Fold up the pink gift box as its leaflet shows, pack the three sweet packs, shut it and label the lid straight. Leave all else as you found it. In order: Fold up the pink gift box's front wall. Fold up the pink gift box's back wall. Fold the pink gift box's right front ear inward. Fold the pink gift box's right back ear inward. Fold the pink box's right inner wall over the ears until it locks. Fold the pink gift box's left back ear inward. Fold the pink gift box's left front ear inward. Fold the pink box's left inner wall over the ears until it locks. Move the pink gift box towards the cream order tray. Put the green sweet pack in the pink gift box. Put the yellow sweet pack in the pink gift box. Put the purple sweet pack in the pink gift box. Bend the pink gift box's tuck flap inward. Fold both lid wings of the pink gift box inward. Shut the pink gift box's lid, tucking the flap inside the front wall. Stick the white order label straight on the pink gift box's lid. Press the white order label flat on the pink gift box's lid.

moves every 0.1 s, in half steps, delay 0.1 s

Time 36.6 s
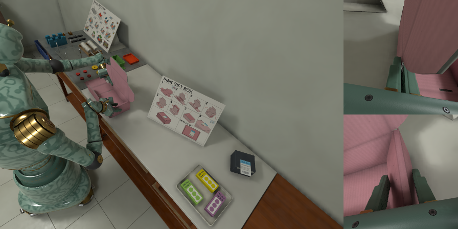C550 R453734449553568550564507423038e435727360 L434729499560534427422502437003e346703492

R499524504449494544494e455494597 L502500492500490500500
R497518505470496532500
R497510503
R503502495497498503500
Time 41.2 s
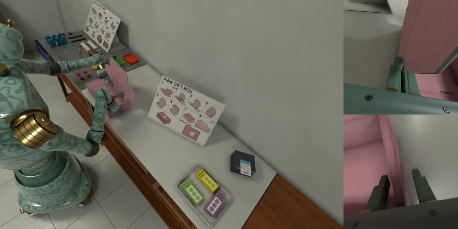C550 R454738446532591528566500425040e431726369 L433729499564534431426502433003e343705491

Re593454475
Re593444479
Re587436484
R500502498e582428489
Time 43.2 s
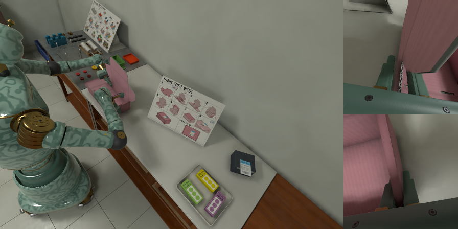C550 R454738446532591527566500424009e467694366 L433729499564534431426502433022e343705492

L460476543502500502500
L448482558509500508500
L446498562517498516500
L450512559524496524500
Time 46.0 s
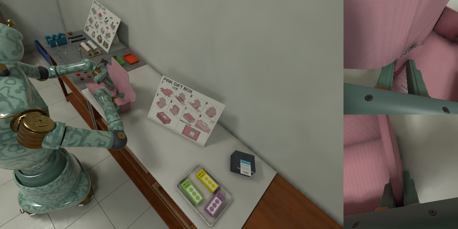C550 R454738445532591527565499424009e467694365 L435733498582547468464500407021e324715488

L499500496500502500523
L490500500
L476502505502502500533
L461502518503502503500
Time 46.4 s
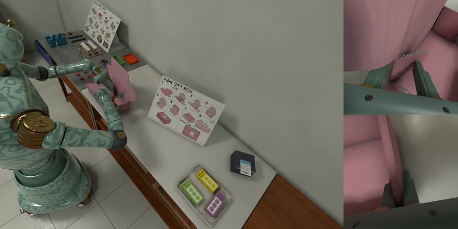C550 R454738446532591527565500424009e467694366 L433733498582547468463500407058e322715488

L451500526505504507500
L443502529507522516500
L433502526510542521486
L414500526514556521500
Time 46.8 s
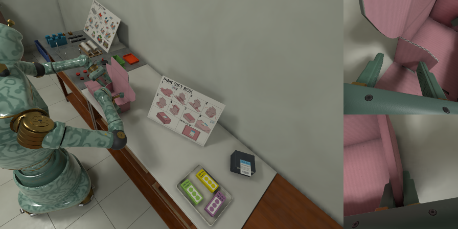C550 R454738446532591527566500424009e467694366 L422734503572556459450501414054e318709494

L400500519516556522486
L402500497513542517500
L410500472508526510500
L411500450503514505500
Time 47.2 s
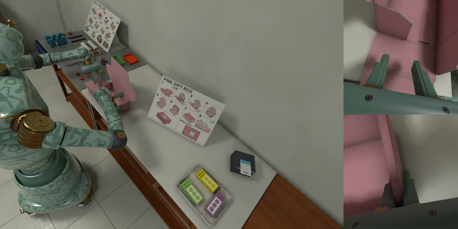C550 R454738446532591527566500425009e467694365 L402733503551567446427501432040e311702499

L407500437502506502510
L401500417
L406500404498500500500e386480469
L460498411493500496500
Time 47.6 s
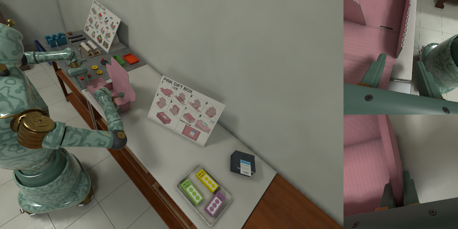C550 R454738446532591527566500424009e467694365 L383734487549568446425501434050e287699495

L522498437488502491504
L560498478489502494500
L568498515495500497504
L565498520
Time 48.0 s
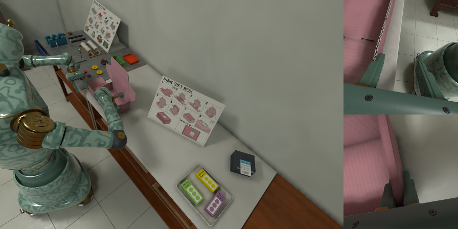C550 R454738446532591527565499424009e467694365 L390734481551563442425500434057e290703493

L564500506498500498503
L560500488498500498500
L556498477497500495487
L550498470
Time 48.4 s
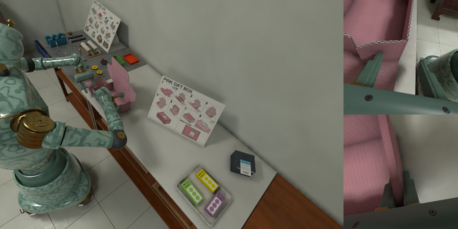C550 R454738446532591527565500424009e467694366 L402734481552561440425500434060e304707494

L543498464500500498467
L531498462
L518498463500500498472
L504498470
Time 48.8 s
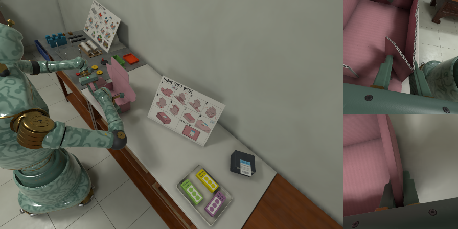C550 R455738446532591526564499424009e467694366 L411734473552561440425500434007e312710493

L498498479
L500498482
hold
hold
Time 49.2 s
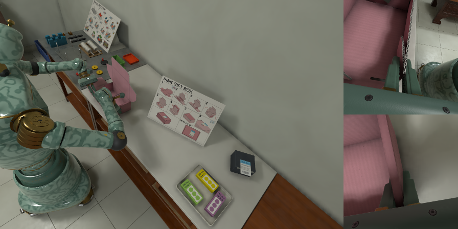C550 R455738445532591527566500425009e467694365 L410734472553561441426500433007e310711492

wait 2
L504500493498504500527
L504500499
L501500513500502498529
L492498527
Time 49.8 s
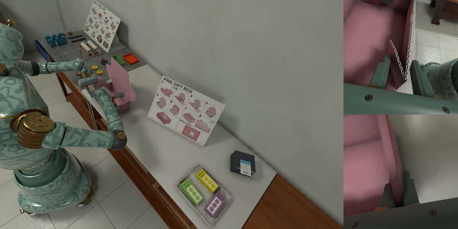C550 R454738446532591527566500425009e467694365 L411734471553560440425500434048e312711492

L481500539500500500506
L464500552502500502500
L453500555502500502500
L465500538
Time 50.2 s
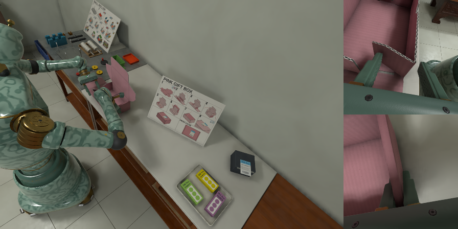C550 R454738446532591527566500425009e467694365 L407733479553561440425500434062e309709494

L487500514
hold
hold
hold
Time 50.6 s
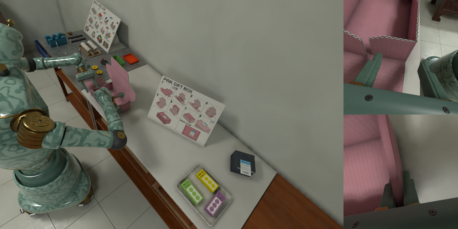C550 R454738446532591527566500425009e467694365 L403733484553561441425500434062e305707495

hold
R500498500503500503500 L499482590509500508503
R500498498507500506500 L491466672515500514493
R502500498510500510500 L468458669515498514500
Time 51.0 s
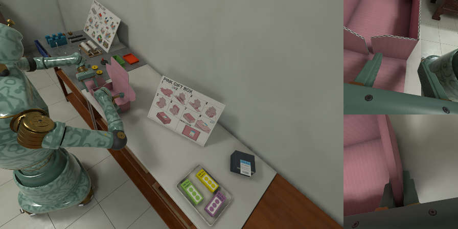C550 R454738446530591529566502425009e467694364 L402731496551565443425500434065e310700500

R501500496512500513500 L441468612514498511500
R501498494515500514500 L434476580512500509500
R501498496517500516500 L444488561509500508500
R503500497520500519500 L468500536
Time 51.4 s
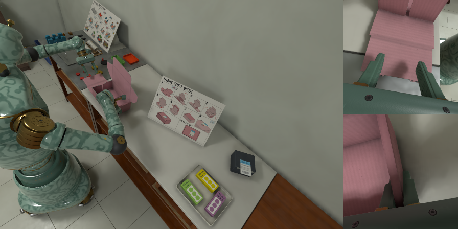C550 R454738445523590537565515426009e468695356 L391725519546573449425501434055e308691505

R503500495522502519500 L492504509
L522498474
R500498500498500500500 L544488450
R497500503483498486500 L552476440497500497500
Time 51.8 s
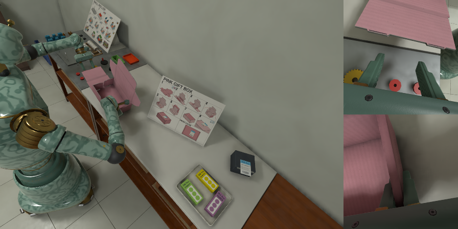C550 R455738445514587547563529428009e468696350 L392725518545574450425500433055e309692505

R495500505473500476500 L550468439489498494500
R488500508473498476500 L556478430475482503500
R490500510480498481500 L564492424459462518500
R498500502486500487500 L566504422446448531500
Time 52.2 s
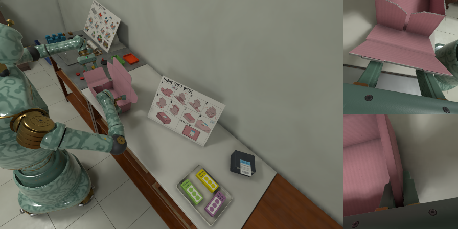C550 R454738446526591533565508425009e467695361 L401720508548570447429495430055e311693504

L563510426438440540500
L553514436438436550500
L544510446441432555497
L528506457454418549500e478504499
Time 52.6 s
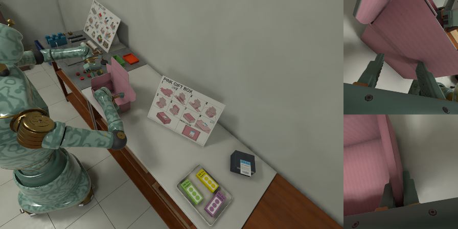C550 R454738446532591527565500424009e467694365 L415723491553560440477442422055e318696503

L513500466469404538503
L511500480481408522500
L511498496490422508509
R498500502500498500500 L512500503502448500500
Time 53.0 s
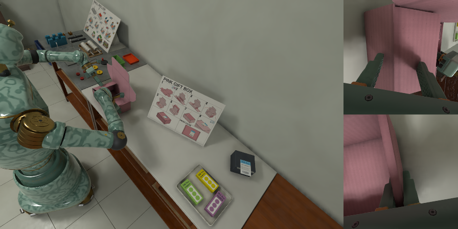C550 R454738446532591527565500424009e467694365 L419723486569564466537428442065e309695503

L510500500515470497500
L509506498525486506500
L505514495531494517490
L505526497538498531500
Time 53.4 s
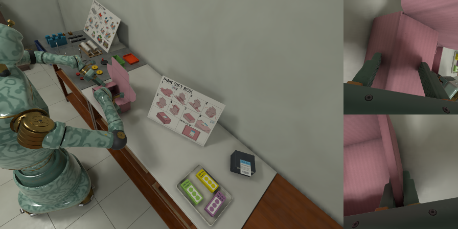C550 R454738446532591527565499424009e467694366 L420724486572568488551436442065e311696503

L501536494545500538484
L498544498550500544500
L499550496546502545490
L498550502538502543500
